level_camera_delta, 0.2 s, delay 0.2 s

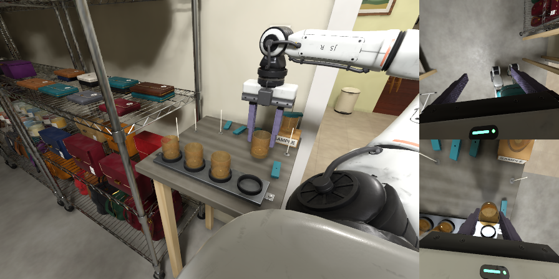R 154 289 479, 1 100 1, 87 0 -50, 55. L -378 57 -100, 0 100 0, 48 0 87, 128. Base. Head -61 31. Camera 387, 0 52 86, 100 0 0

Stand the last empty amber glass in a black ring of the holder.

R464490415499500500490 B500500500
